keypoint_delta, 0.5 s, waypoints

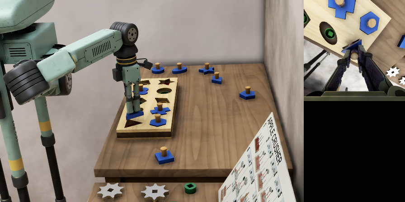R -118 645 1420, 0 100 0, 44 0 -90, 17. Base. Camera 751, -3 41 91, 100 8 0

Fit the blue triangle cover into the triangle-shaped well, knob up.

R494520501507500486491500516 B500500500
